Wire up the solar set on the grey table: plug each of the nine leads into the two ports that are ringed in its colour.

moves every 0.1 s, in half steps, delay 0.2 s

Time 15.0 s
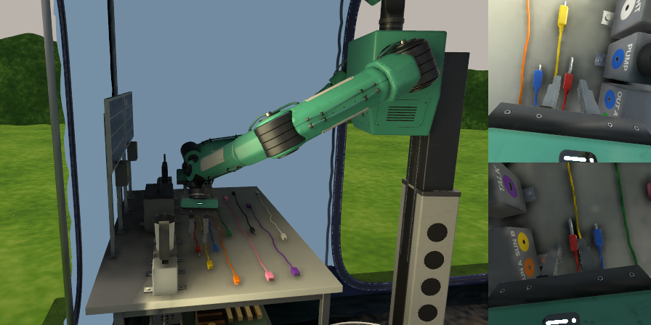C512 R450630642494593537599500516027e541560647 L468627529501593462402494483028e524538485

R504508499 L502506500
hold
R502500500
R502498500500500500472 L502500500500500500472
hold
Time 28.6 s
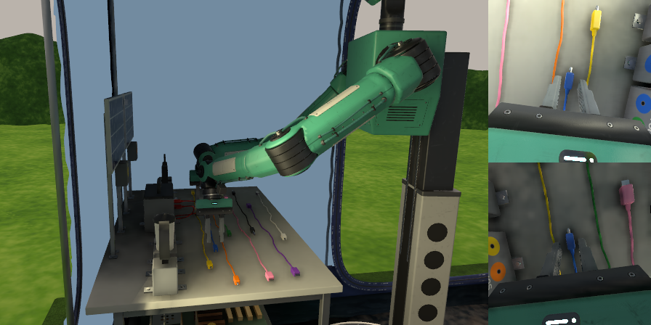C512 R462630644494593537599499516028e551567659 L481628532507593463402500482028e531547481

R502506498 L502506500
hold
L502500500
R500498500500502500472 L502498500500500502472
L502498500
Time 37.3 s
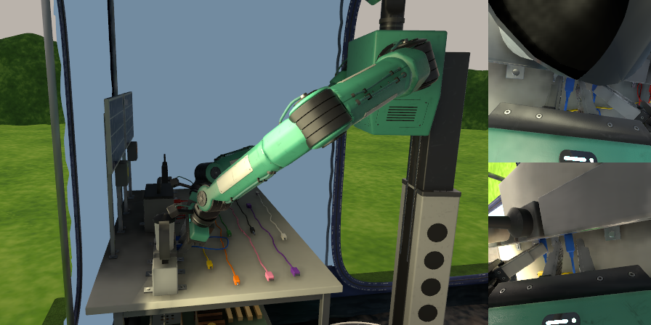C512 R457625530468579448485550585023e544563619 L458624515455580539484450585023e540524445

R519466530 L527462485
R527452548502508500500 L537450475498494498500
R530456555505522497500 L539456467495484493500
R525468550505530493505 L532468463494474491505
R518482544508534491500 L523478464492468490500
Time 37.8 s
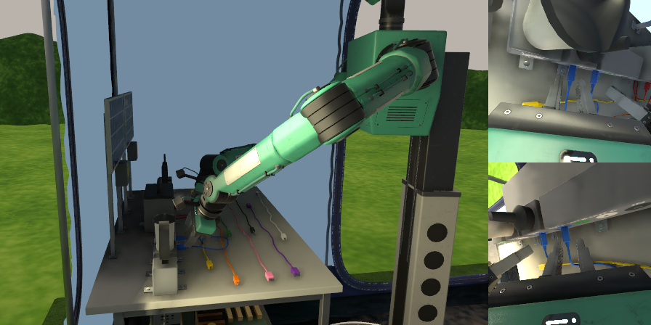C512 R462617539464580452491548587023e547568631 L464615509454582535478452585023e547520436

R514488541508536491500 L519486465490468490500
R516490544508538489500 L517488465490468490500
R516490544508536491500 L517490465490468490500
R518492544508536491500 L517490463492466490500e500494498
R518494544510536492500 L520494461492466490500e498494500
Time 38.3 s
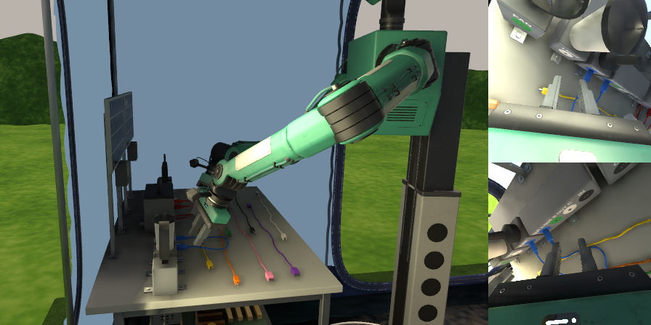C512 R465614549459586470523542588028e551571635 L469612499455588515452461578028e552519432

R518494544510536492500 L518496461490468488500
R518498544508536491500e502502498 L518496461490468488500
R518498544508536491500 L516496460490468490500
R518498546508536491500 L518500461490468490500
R520496545508536491500 L519500463490466490500
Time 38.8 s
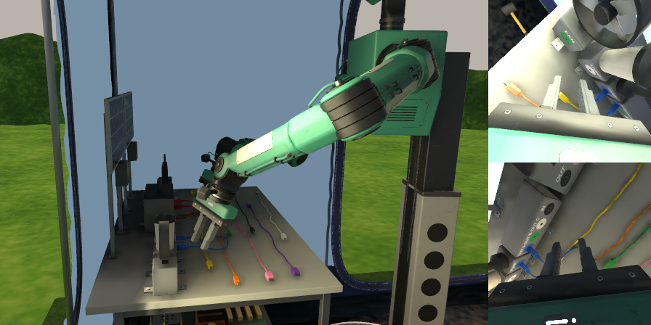C512 R470613563460592494558530576028e554574635 L474611487464593492423475559028e553518431

R520496545510536492500 L519500463490466490500
R520498545510536492500 L518500461490468490500
R520500545508536491500 L518502461492468488500
R522500545508536491500 L519504463492466488500
R520500545510536492500 L519504463490466490500
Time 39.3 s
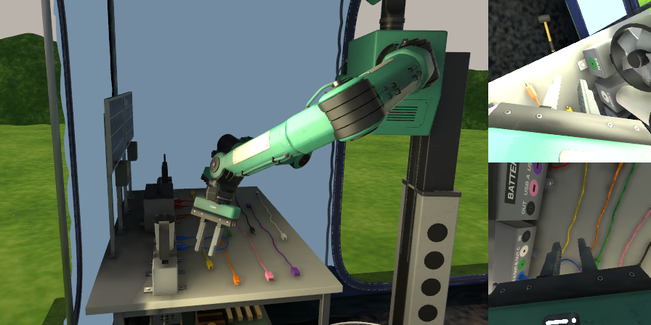C512 R475613574468594512581520556028e556575634 L478611477477594476408487537028e552518432

R520500545510536490500e495496493 L519506463490468490500
R522502543508536489500e495498495 L519508463492472490500
R520502543508536491500 L519510465493478493500
R522504543510536492500 L516510472495484495500
R522504543510536492500 L509504485
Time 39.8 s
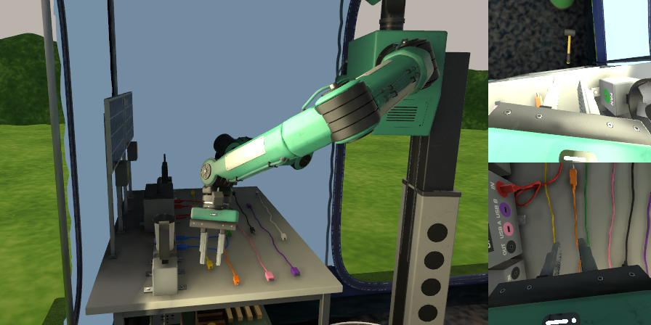C512 R480614585485595528596508526028e557576632 L483614466495593465400498508028e551519433

R522508543507532493500
R522512543505524495500
R517514536505516497500
R509506518
hold
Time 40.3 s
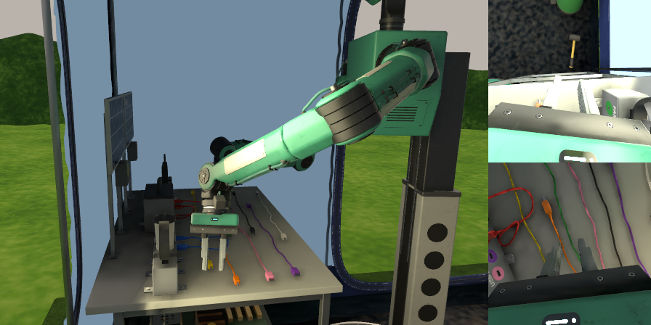C512 R486616597500593537600500498028e559577632 L484615463499593463400500503028e551520433

hold
hold
R502498502
B500497502
B501488507
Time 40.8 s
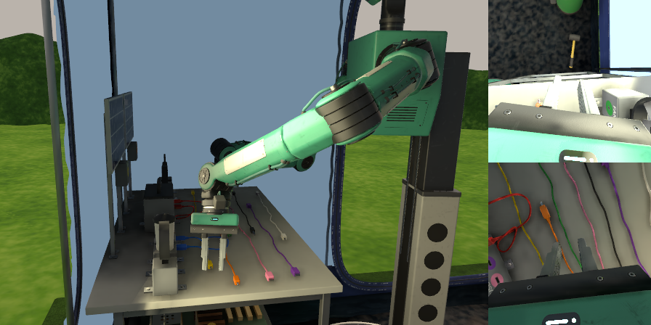C512 R486617598501592538600500496028e559578632 L484615463499593463400500503028e551520433

B503475516
B505461524
B507451530
B508445534
B508442536
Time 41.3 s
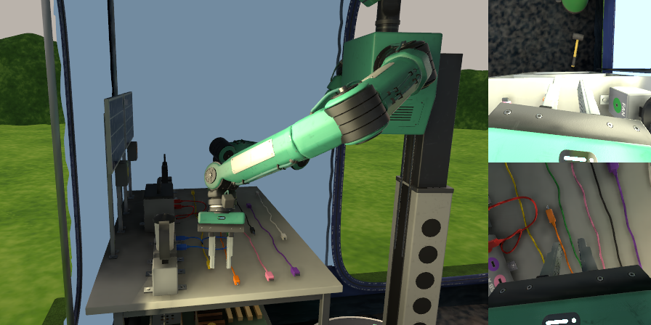C512 R483617604498592538600500503028e554578644 L491615469501593463400500496028e559520444

B507443535
L505500497 B507448532
B506456527
B504468520
B502482512
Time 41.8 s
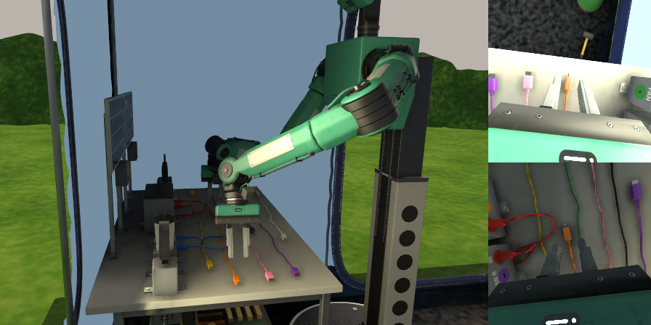C512 R476617614494593537599500515028e543578660 L500615481506593463401500485028e570520462

hold
hold
hold
hold
hold
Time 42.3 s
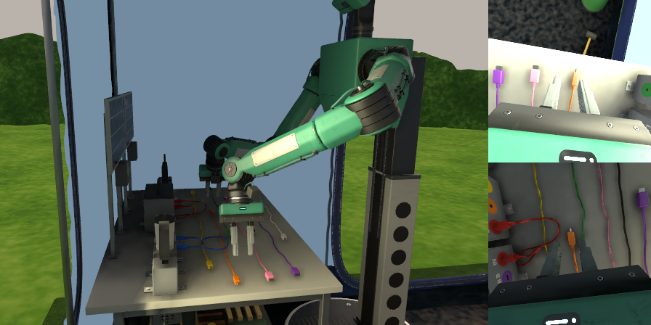C512 R475617615493592537598500518028e539578665 L502615483507593464402500482028e574520469

hold
R502498500e507502487
Re519506473 L502498498
Re522508472
hold
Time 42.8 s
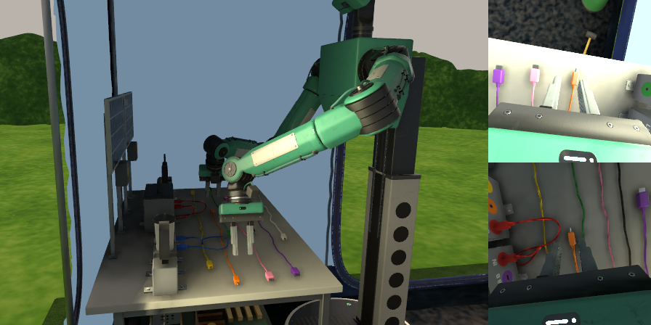C512 R475617615493593537598500518028e541579663 L502615484507593463402500482028e574520469

hold
hold
hold
R502498502
hold
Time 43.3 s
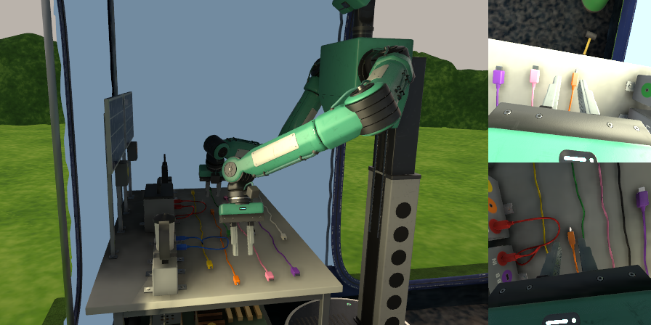C512 R475617616493593537598500518028e543580661 L502615484507593463402500482028e574520469

R501514504 L498514502
R500538508 L487534502
R500554510 L484548501
R498558508498500500500 L484554501498500500500
R501552506 L490550500
R502540502 L496536501
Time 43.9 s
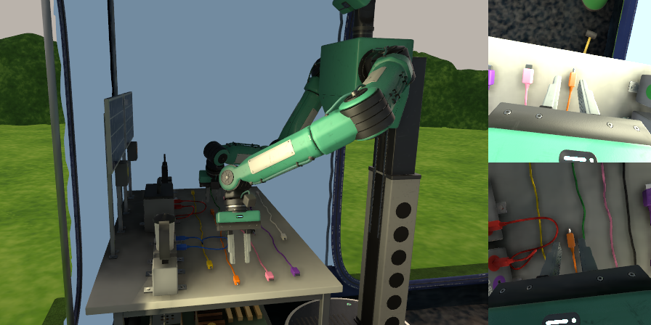C512 R474626617493593537598500518028e544581662 L499624483507593463402500482028e569526473

R502524502 L502522502
R502510502 L502508500
R502504502
L502498502
hold
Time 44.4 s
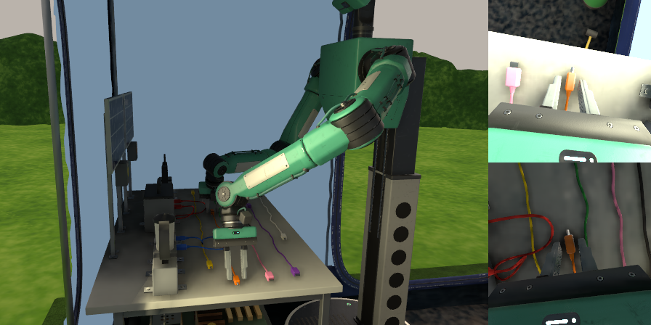C512 R474634617493593537598500518028e545581661 L498632483507593463402500482028e567529475

R502496500500500500472 L502498502500500500472
hold
R502498502
hold
R502492502 L502488502
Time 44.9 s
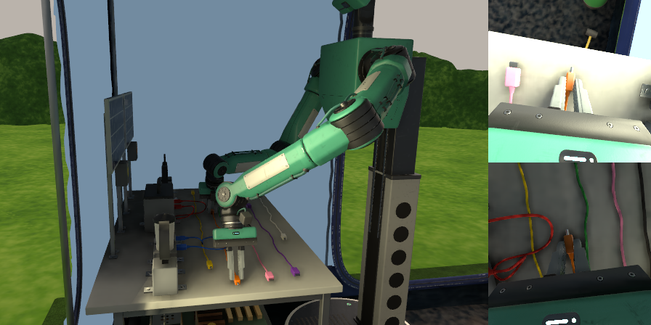C512 R474634617493593537598500518013e545581661 L498632483507593463402500482013e567529475

R502470502 L499462504
R501446504500496500500 L497436516500504502500
R497430507500488500500 L490426543502510502500
R492428511500480500500 L482436570503516505500
R487434514500472500500e474488528 L473458588505524507500
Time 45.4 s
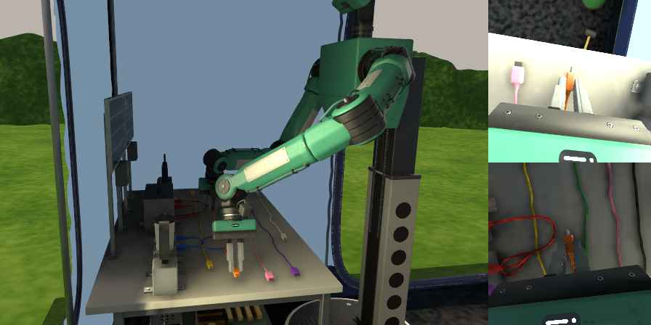C512 R474628617493593537598500519013e545581662 L498624484506593463401499483013e569525473

R483440515502470500500e470486531 L468480600507530507500
R480444519502470500500 L469492606507532507500
R478446518500468498500 L469498606506532509500
R476446520500468498500 L471500606506532509500
R475450522500470500500 L471500606506532509500e459510535
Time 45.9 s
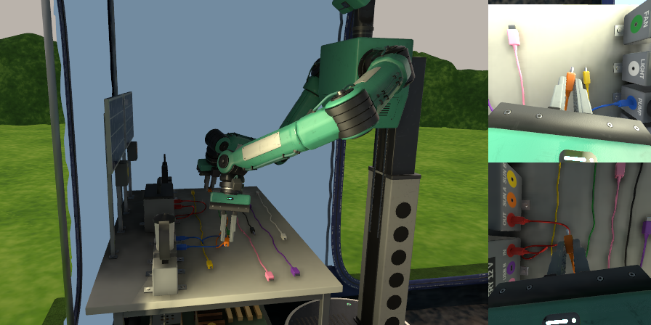C512 R470611620483593534590500543013e539579670 L490615508492594468400494507013e563524476

R473452525500470500500 L469498606506532509500
R471452525500468500500 L469496606506532509500
R471452525500468500500 L471496606506532509500
R471454525500470500500 L471498606506532509500
R470456527500470500500 L471498606506532509500
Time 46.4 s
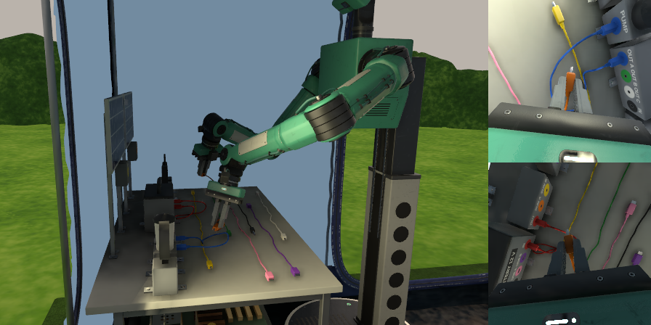C512 R462597626474593527573500569013e532575679 L481615537475594478408484536013e553527485

R468456528500470500500 L473498607506532509500
R466460530500470500500e472470541 L473498607506532509500
R463462532500468500500 L472498605506530509500
R463468532500468500500 L471496606508530510500
R461470533500470500500 L473496607508532510500
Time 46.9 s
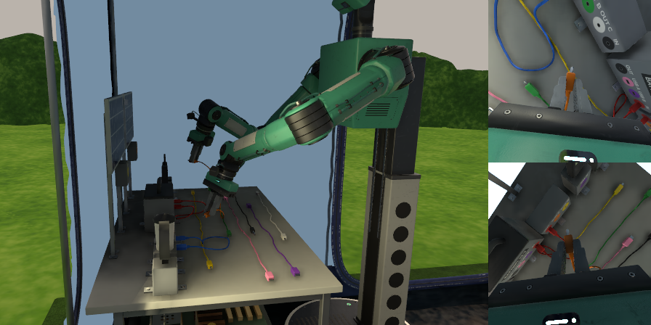C512 R451584634467593517547500588013e524567692 L472615569462592495427473563013e541532501

R461476535500470500500 L476496605506532509500
R459480533500468500500 L474496605506532509500
R457484532500468502500 L473496607506532509500
R453486532500470502500 L473496607506532509500
R452490527500470500500 L476496605506532509500
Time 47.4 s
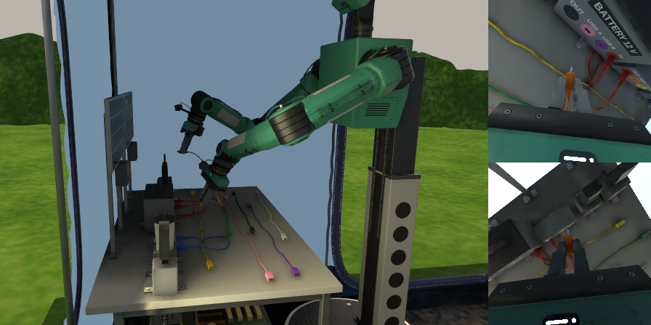C512 R441579642464593508521500598013e521561700 L465615596456589511449465578013e534534514

R447494520500470500500 L474498603506530509500
R442494513502470500500 L470506600506528509500
R440498507502472500500 L468514594507524507500
R439500500500482502500 L468526573503514505500
R444500495500492502500 L468532551502506502500
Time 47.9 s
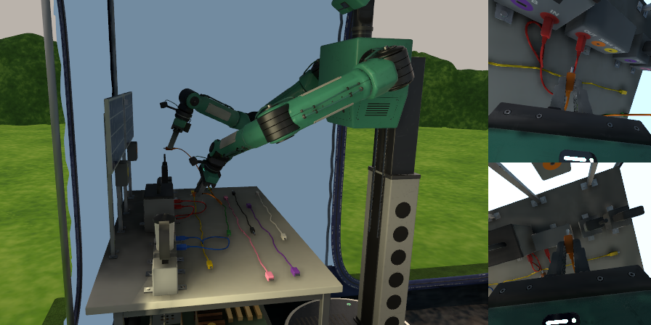C512 R425577649463593497492500600013e516554705 L456616625455584529476457587013e527536534

R459500492 L476530528
R477500492 L486520510
R493498495 L496508501500500502500
hold
hold
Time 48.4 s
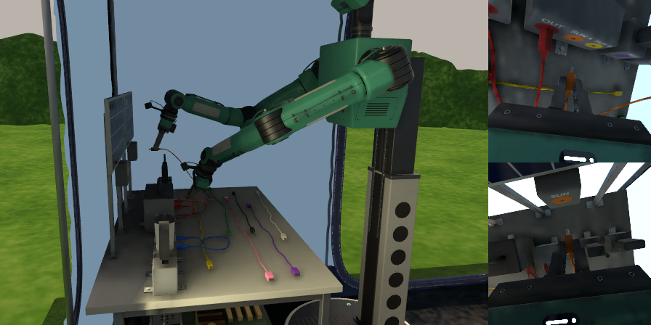C512 R412578648463593493482500598013e510548699 L448623638456583534484455588013e527540553

R502498500500498500500
hold
R502496498
hold
hold
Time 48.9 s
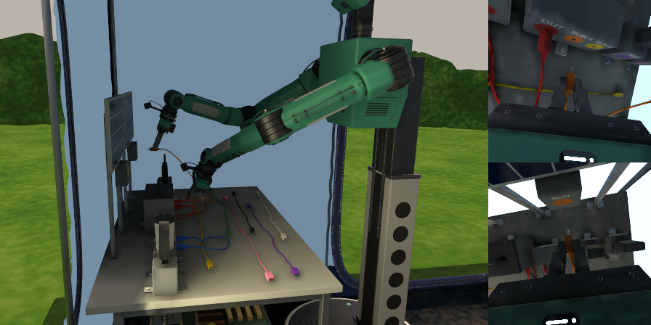C512 R411578648463593493482500598013e510548699 L448624639455583534484455588013e527540553

R505496497 L505496495
R505496493 L505496493
hold
L505498497
hold
hold
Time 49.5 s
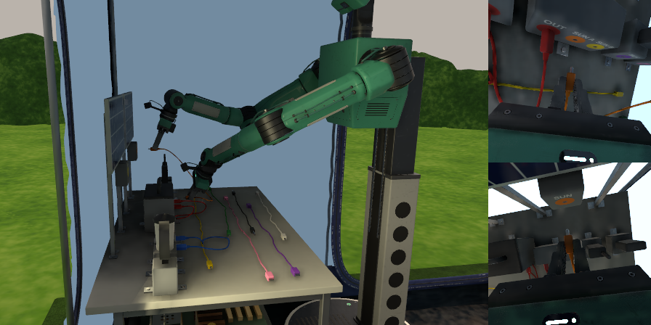C512 R412578647463593493482500598013e510548698 L448624638455583534484455588013e527540552

R490498498 L491496494
R478500498 L480496490
R472500497 L475496491
R472500497 L475498491
R474496495 L475496491
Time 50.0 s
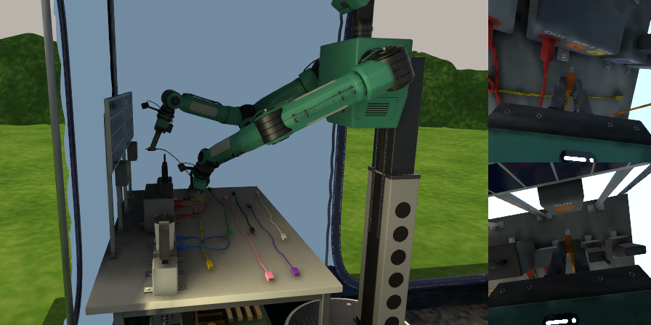C512 R408578647463593493482500598013e508546697 L445624637456583534484455588013e526540553

R477496493 L477496492
R483496495 L483496495
R488496498 L489498496
R489496496499502504500 L489498494500498502500
R487494495 L488498489
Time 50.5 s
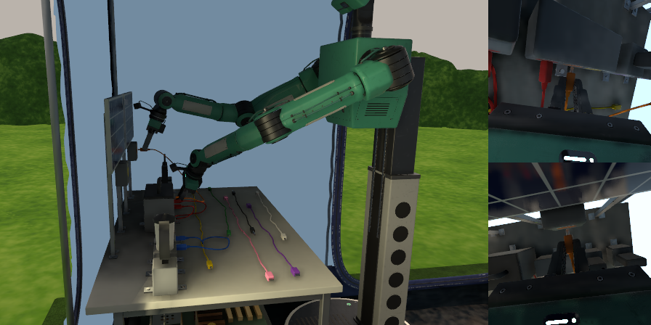C512 R401579646463593493482500598013e505541691 L438624635456583535484455588013e526540559

R480492496499500506500 L484498487499498504500
R478492496 L478498486
R478492496 L476498485
R476492495498502510500 L475498483497496504500
hold
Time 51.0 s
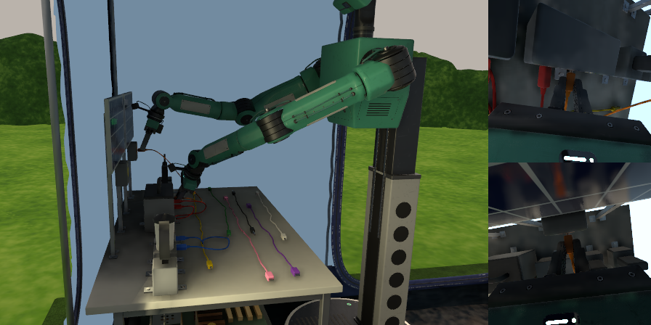C512 R399579646463593492481501598013e503539688 L437624635456583535485455588013e527540562

R484490499500500508500 L484498487
R496492501502500502500 L496498491499498504500
R506494501502500500500 L505498497500498502500
R508494502502500500500 L507496497
L507496495500500500500
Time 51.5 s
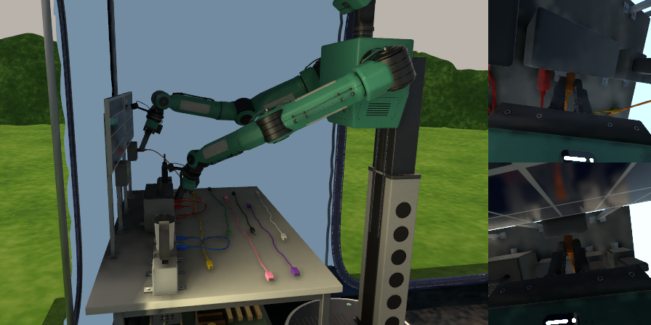C512 R399579646463593493482501598013e503539687 L436624635456583535484455588013e527540563

hold
hold
R506494499500500500510 L505498495500498500510
hold
hold
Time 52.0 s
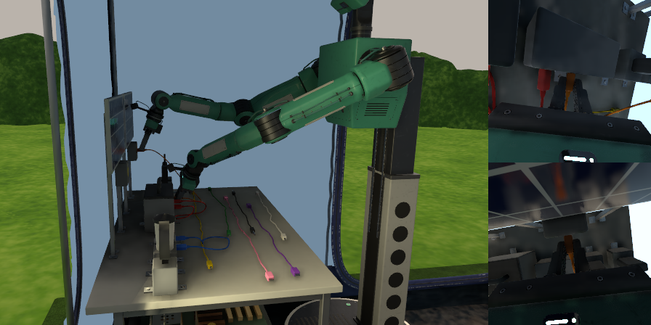C512 R399579646463593493482500598016e503540688 L436624635456583535484455588023e527540561

hold
R508498500 L507492497
R534488504 L519470485
R566478509500502500500e523528549 L536448470
R587474513500512500500 L549442446498492498500
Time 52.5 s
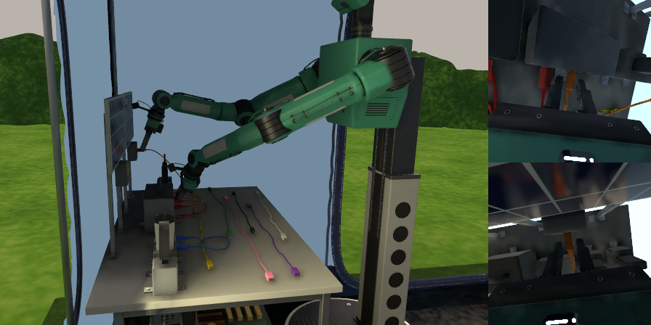C512 R401578646463593493482500598023e504540689 L437623635456583535484455588023e527540560

R595478514500522500505 L553450429497482493505
R589488515500530500500 L546466421496472491500
R583498514500536500500 L538480422496466489500
R579508515498538498500 L533492423496464489500
R577516515498536498500 L529496422494464491500
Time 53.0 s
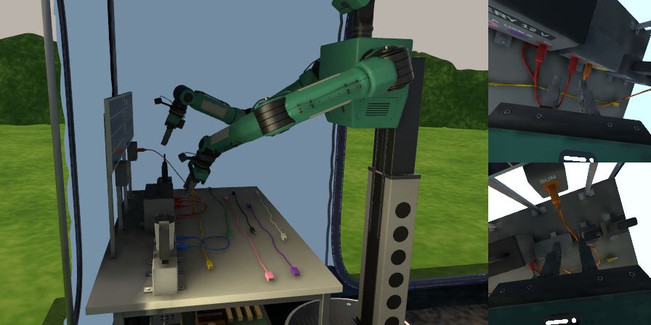C512 R423573651462592500500500600028e513551703 L448611618454585525468458585028e525531535

R575524514500538500500 L530498420494466491500
R573532514500538500500 L532498421494466489500
R568540517500536500500 L532498421494464489500
R559546520500536500500 L529498422494464491500
R550552528500538498500 L530500420494466491500
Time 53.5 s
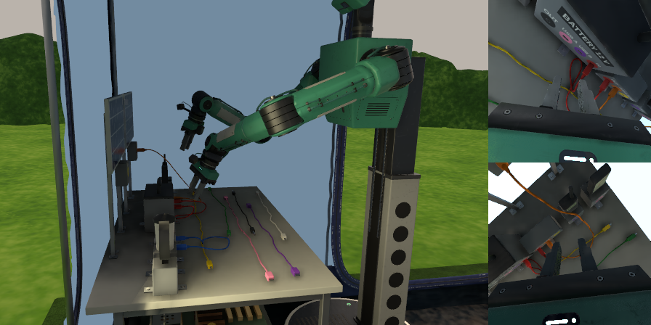C512 R443580656464593513535501594028e524562707 L456610596458590505437467570028e528529521

R538556536500538498500 L531500423496466491500
R521558541500536500500e529520506 L531498423496464491500
R505558546500536500500e520514504 L532498421494464489500
R492554551500536500500 L532498421494464489500
R486552552500536500500 L533498425494466491500
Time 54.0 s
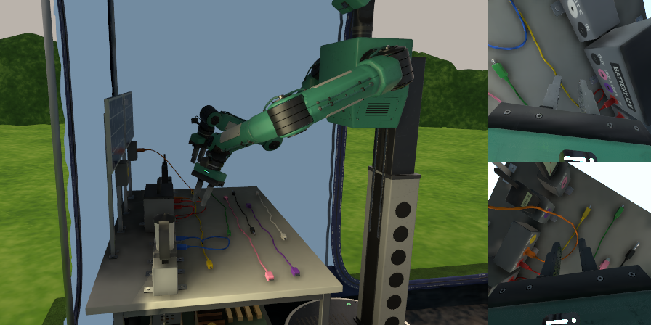C512 R452596665472593524566500575028e535571709 L464610574467594487415476546028e533528510

R482550553500538502500 L533498425494466491500
R480548553500536502500 L533498423494464491500
R477544557500534500500 L533498423494464491500
R476538559500532500500 L533498425494466491500
R480528551500522502500 L533498425494466491500
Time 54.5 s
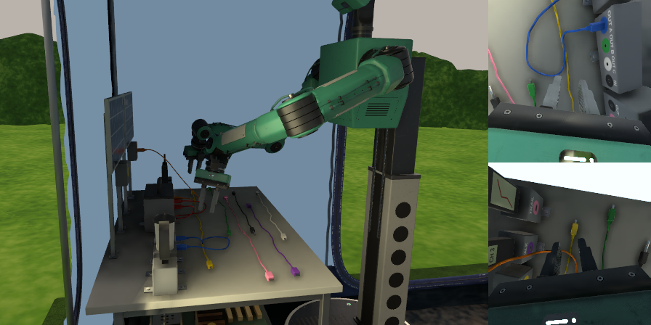C512 R447612682483593533589500545028e537573707 L474610551485595472402488512028e540527499

R485518538500510502500 L533500425494464489500
R492508523 L535502423496464491500
L535504425496466491500e519492475
L535508423494468491500e518496479
L532512427493472493500
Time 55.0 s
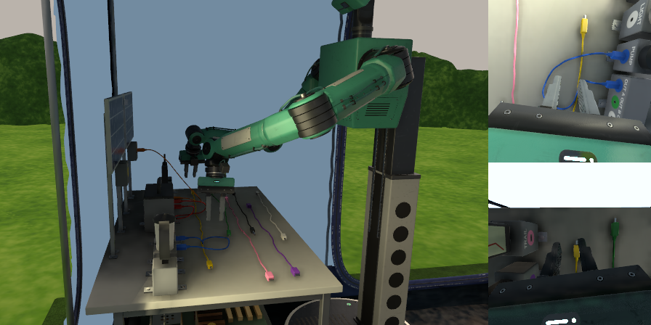C512 R443617691487593535594500535028e536572707 L482611532502594466402496483028e545526492

L526516440497482495500
L519514457498492498500
L510508478
hold
L502498500500500500500
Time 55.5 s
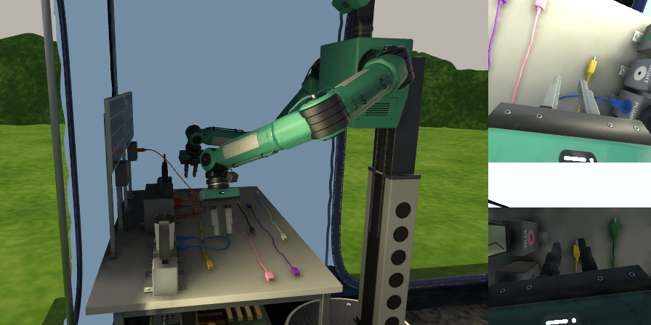C512 R443617690486593535594500535028e536572707 L488615516513593464406500465028e551526486

hold
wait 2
R502498502
L500498502
hold
hold
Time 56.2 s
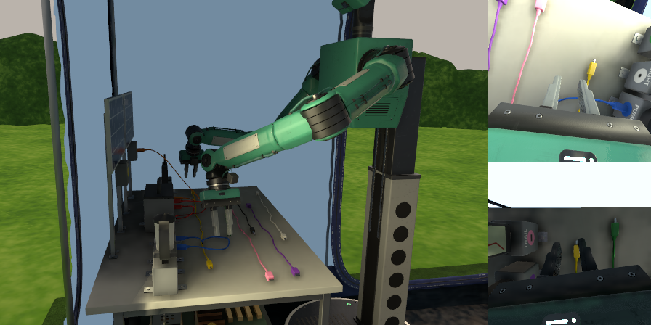C512 R443617691486593535594500535028e536572707 L488615516513593465406500465028e551526486

hold
B500504498
B499515490
L502498498 B499530480
B499544472
B498552467
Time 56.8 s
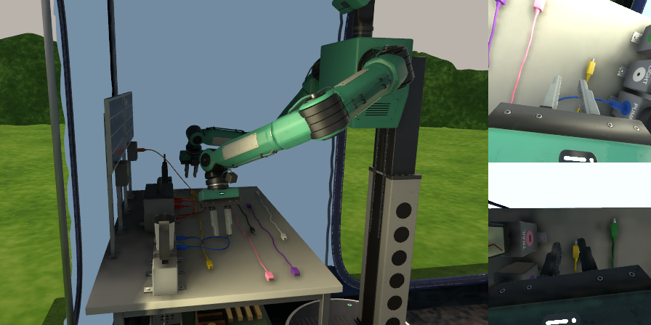C512 R444618691487593535594500534028e538572706 L487614516513592464406500466028e550526484

R501496494 B498555464
B499551466
B499543471
B499532479
B499517489
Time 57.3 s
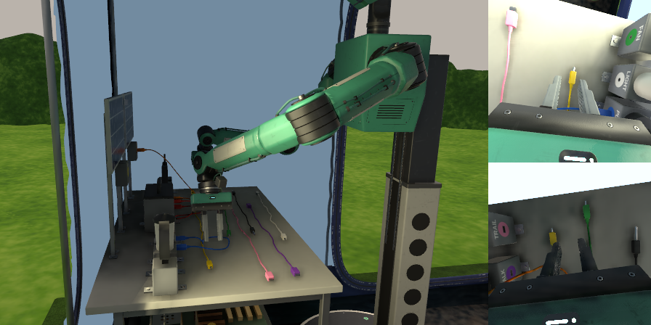C512 R461617684492593537598500521028e556572686 L480615504508593463402500479028e537526465

hold
hold
hold
hold
hold
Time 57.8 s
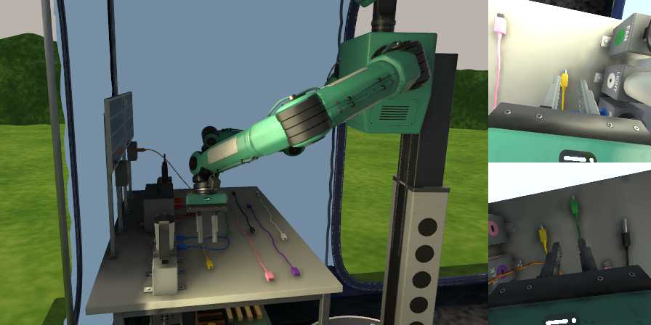C512 R464617683493593537598500518028e559572683 L478615503507593463402500482028e535526463

R480500500 L508512500
R456504506 L513522505
R444508505500502500500 L509518504
R442508505
R452504505
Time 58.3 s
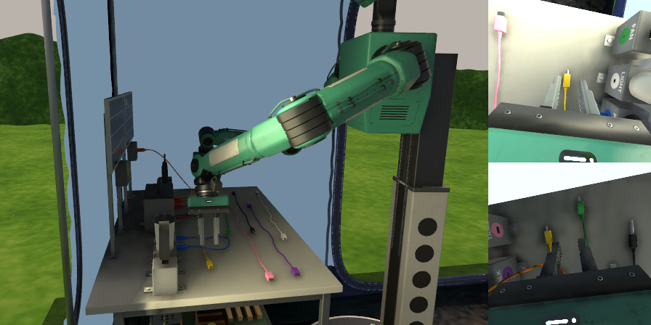C512 R459618683493593537598500519028e554570681 L479617503507593463402500482028e535527463

R467500504
R485498501
hold
hold
hold
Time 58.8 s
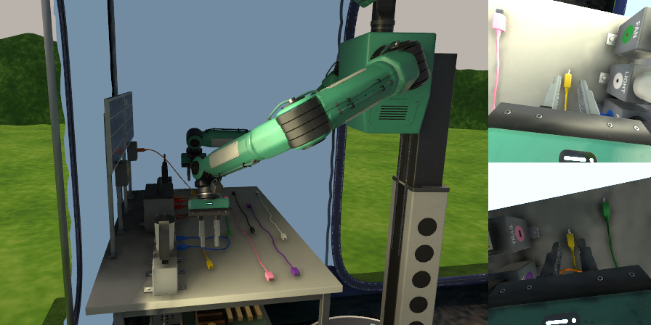C512 R447620684493593537598500518028e544564675 L479618503507593463402500482028e535528463

R502498500
R502498502 L502498502
hold
R504498503
hold
hold
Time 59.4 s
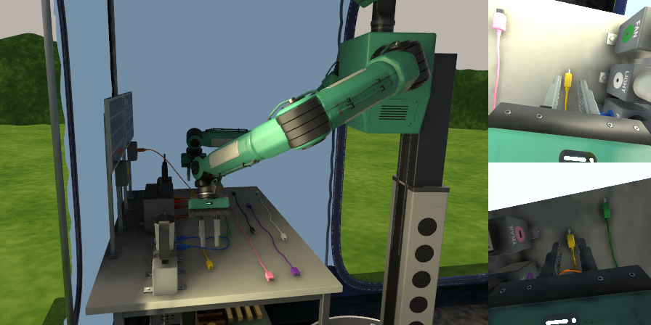C512 R447620684493593537598500518028e544564675 L479618504507593463402500482028e535528463

hold
R500518500 L502518502502494500500
R500540500 L502536502502490500500
R500548498 L500544502500490500500
R500546500 L499542504500492500500
R500540500 L502534502
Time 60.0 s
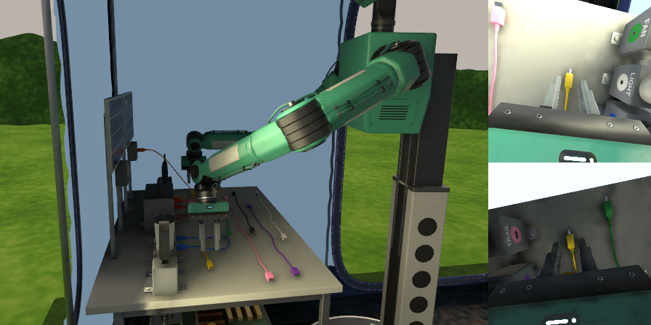C512 R447625685493593537598500518028e543564674 L480622504508593464402500478028e535530465

R502528498 L502524500
R502514498 L504516499
R502506500 L504508501
hold
hold
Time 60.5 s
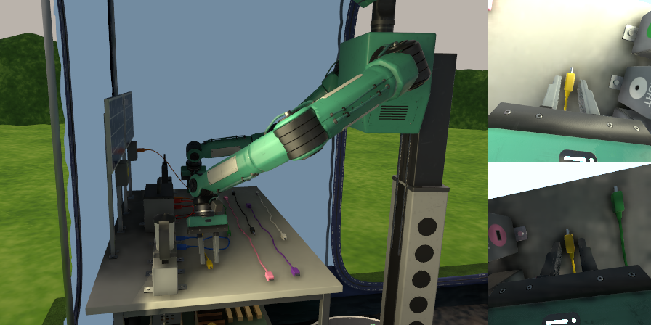C512 R447635684493593537598500518028e542564671 L479631504510593464403500475028e535535469

R502498498500500500472 L500498500500500500472
hold
hold
hold
R504494501 L502492500
